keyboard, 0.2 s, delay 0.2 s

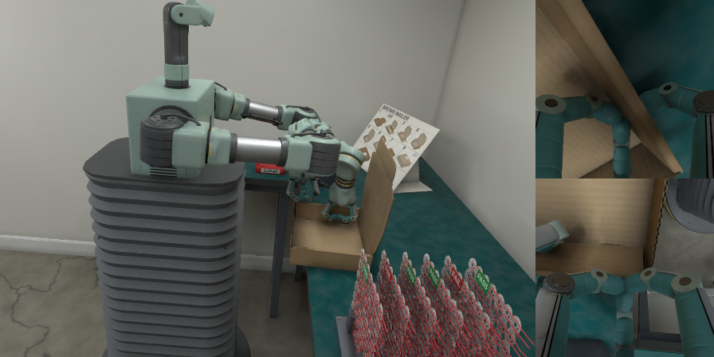R 158 593 1180, 11 99 5, -83 6 56, 0, tips 0 -9 132, 7 3 133, -6 3 133. L 279 649 1161, 1 98 21, 9 -21 97, 15, tips 0 24 130, 8 -8 122, -7 -8 121. Base. Camera 661, 3 41 91, 100 -7 0

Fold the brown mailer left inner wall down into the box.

R> middle -1 -1 0 L> d1 f1 w1 x15 thumb 0 -1 -1 index -1 1 0 middle 1 0 -1
